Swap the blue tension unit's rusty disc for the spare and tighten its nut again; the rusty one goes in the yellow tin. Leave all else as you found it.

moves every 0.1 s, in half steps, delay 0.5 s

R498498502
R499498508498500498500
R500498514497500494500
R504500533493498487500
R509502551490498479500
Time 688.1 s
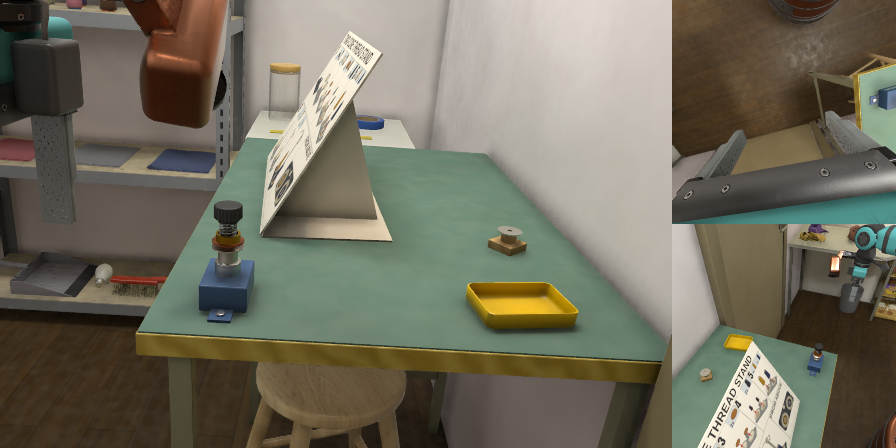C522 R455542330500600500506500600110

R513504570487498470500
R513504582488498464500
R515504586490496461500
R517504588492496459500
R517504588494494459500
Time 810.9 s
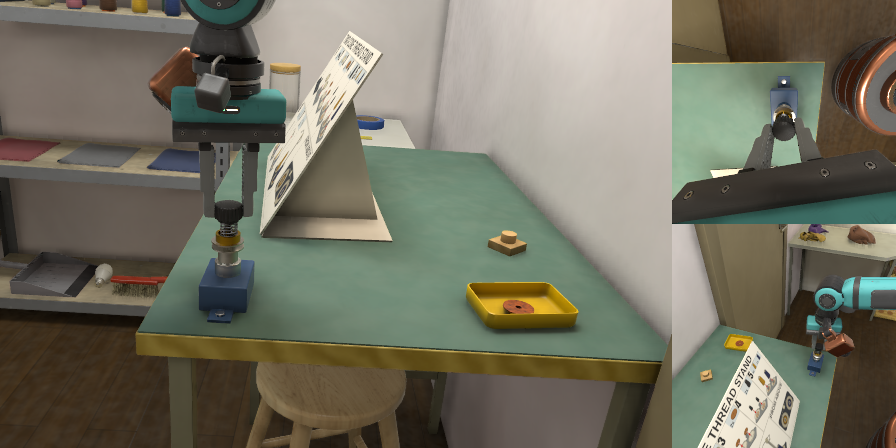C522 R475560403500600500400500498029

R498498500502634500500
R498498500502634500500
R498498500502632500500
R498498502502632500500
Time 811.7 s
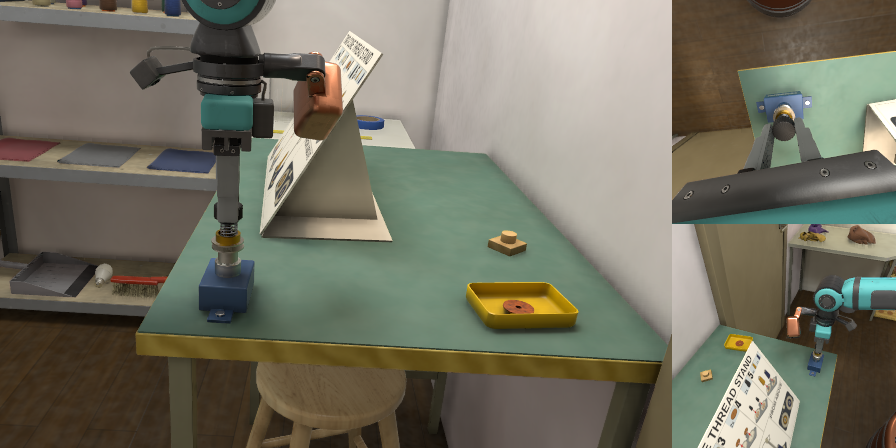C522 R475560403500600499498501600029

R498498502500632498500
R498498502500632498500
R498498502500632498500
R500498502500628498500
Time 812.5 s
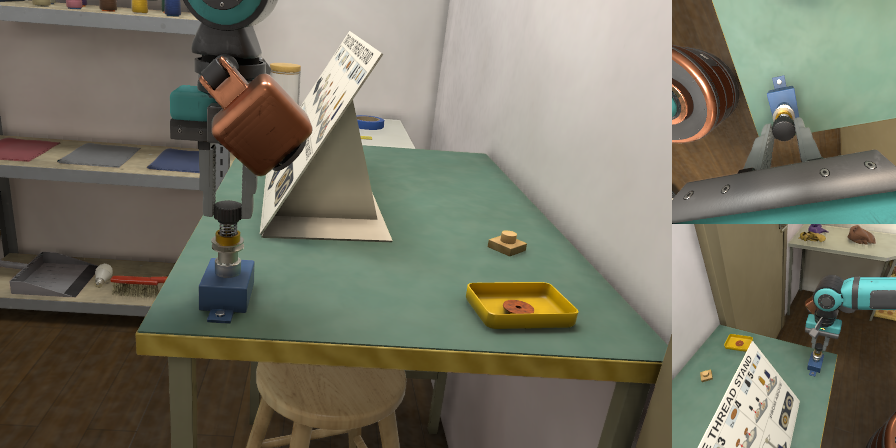C522 R475561403499600500599501483029

hold
R498498500500512500500
R498498500500526500500
R498498500500538500500
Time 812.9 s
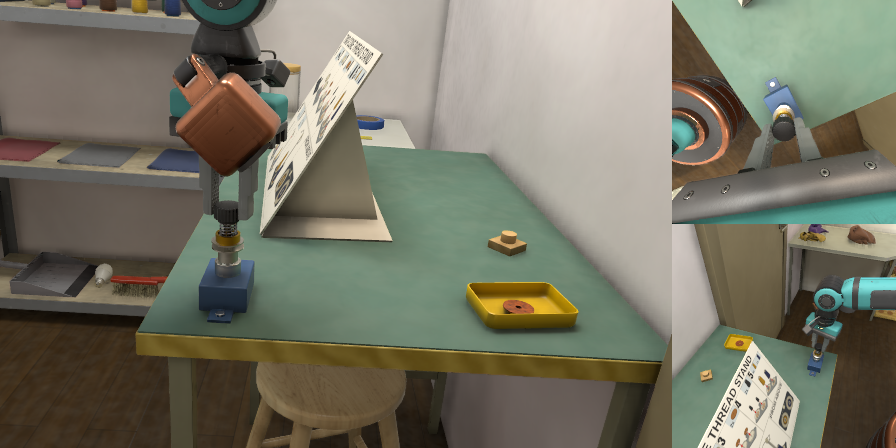C522 R475561403500600500599500486029

R498498500500538500500
R498498500500528500500
hold
hold
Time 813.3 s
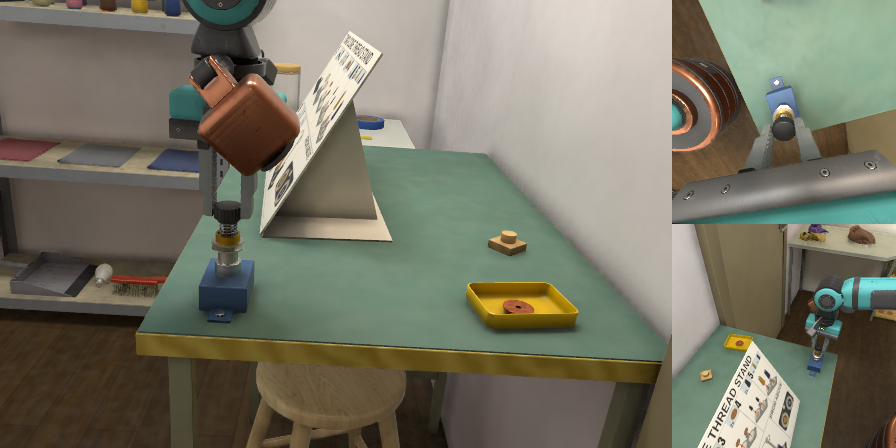C522 R475561403500600500599500489029

hold
R498498500500504500518
hold
hold
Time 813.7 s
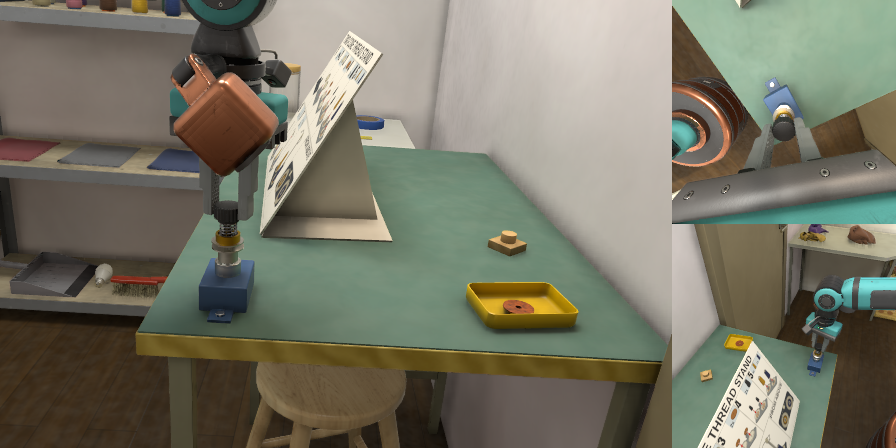C522 R475561403500600500596500473029

hold
hold
hold
R498484502
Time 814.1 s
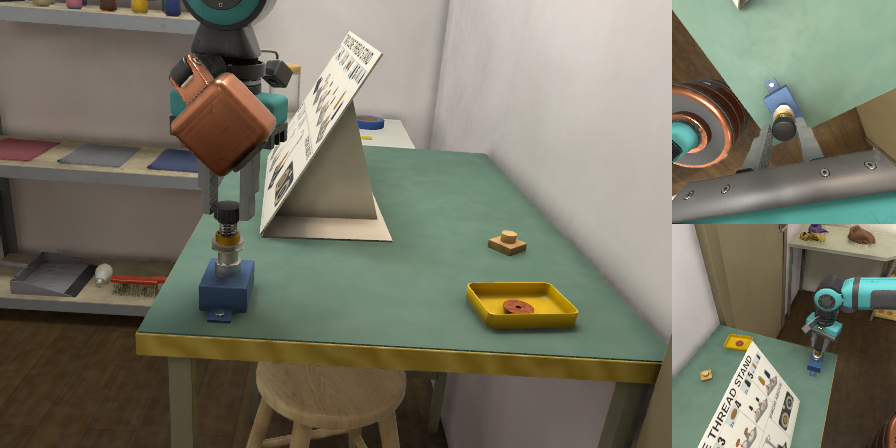C522 R475561403500600500596500471047

R498470502500496498511
R494450501501480492500
R488444501498462482521
R480454500495440473500
R474472501490426467529
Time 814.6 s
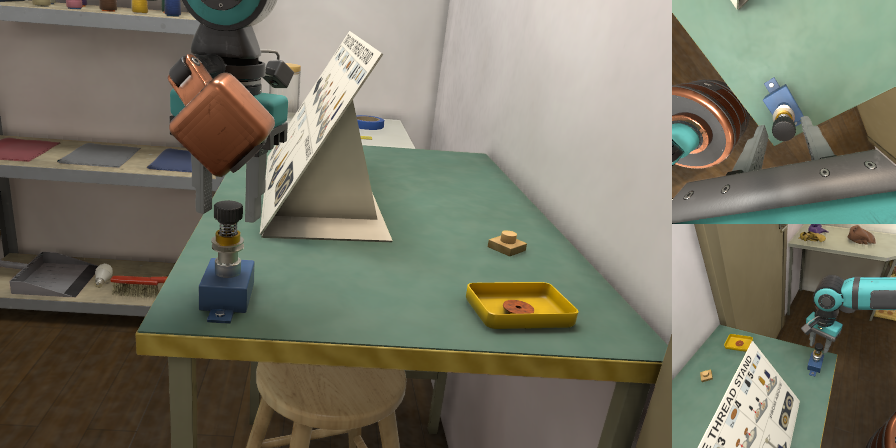C522 R475560403499600500596500471047

R474492501484418464500
R474498501478418461512
R474502501474420461500
R472500501470420463508
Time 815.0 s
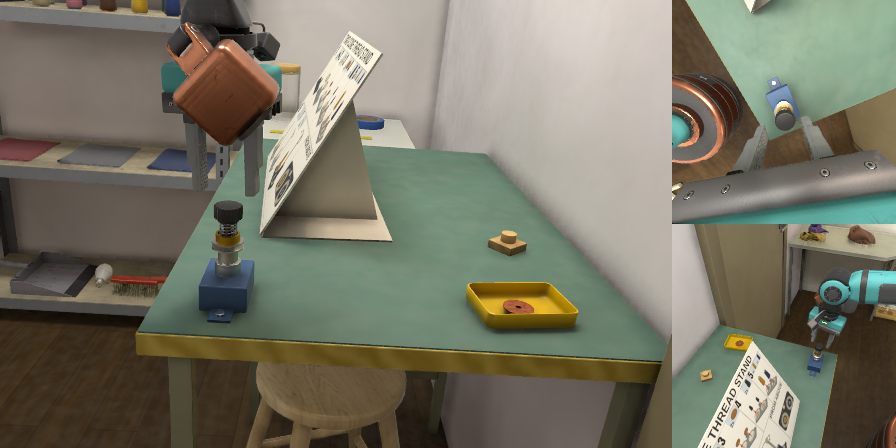C522 R473552403509600500599491491051

R472500501464422464500
R472498501460424463508
R472498501456426463500
R472498501452430465507
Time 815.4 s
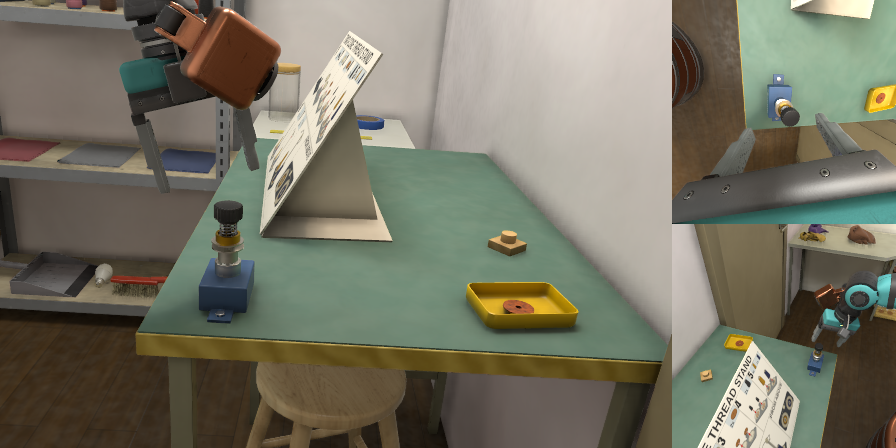C522 R469551403532595498586472542085

R472498501449436466500
R474498501451444469500
R480498502460458476500
R486498500474472483500
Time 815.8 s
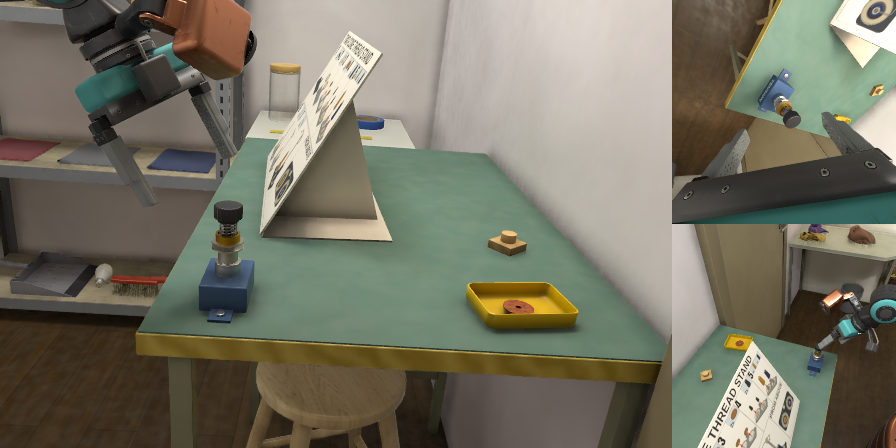C522 R464551403553584497549472583101

R494498501487486493500
hold
hold
hold
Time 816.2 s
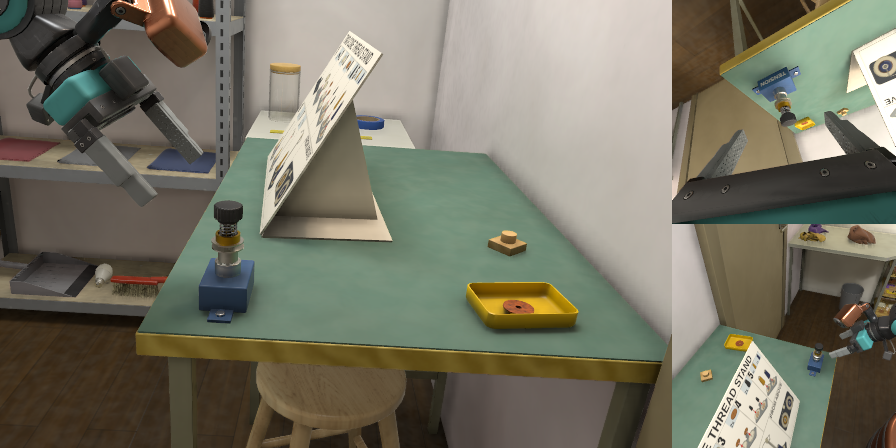C522 R459551403570571496511495599108

hold
hold
hold
hold
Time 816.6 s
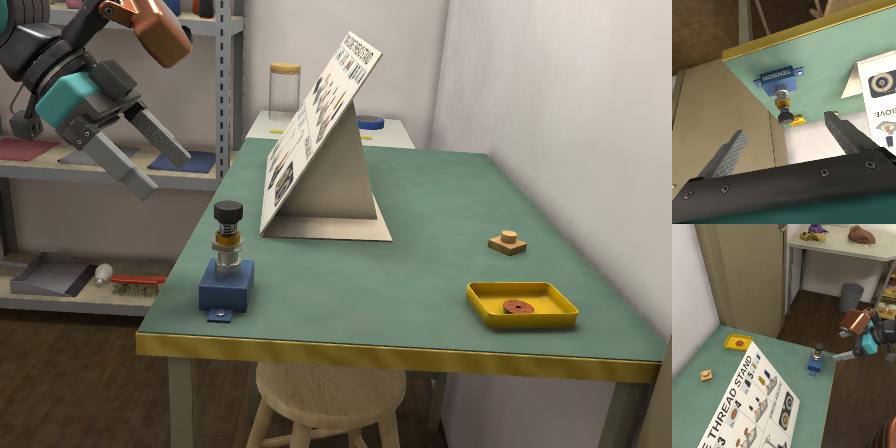C522 R459551404573569496505500600108

hold
hold
hold
hold
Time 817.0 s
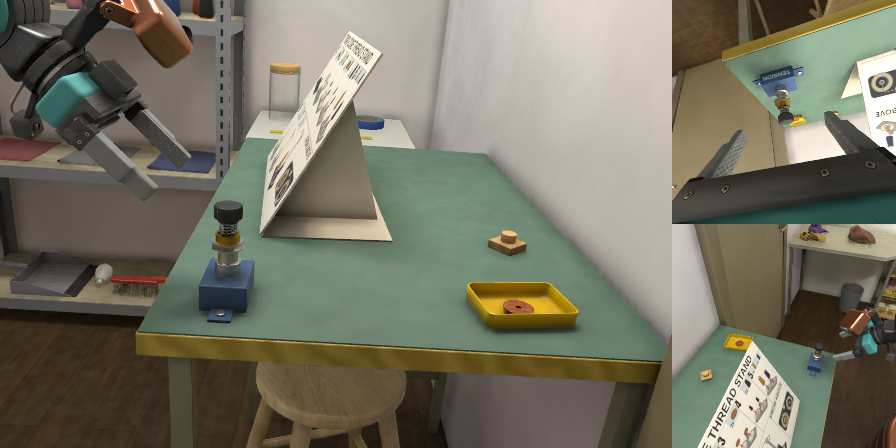C522 R459551404573569496505500600108

hold
hold
hold
hold
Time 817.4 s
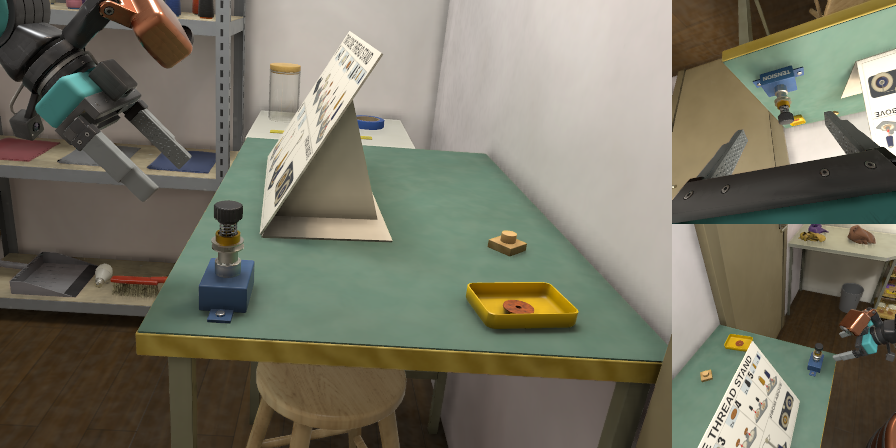C522 R459551404573569496505500600108

done
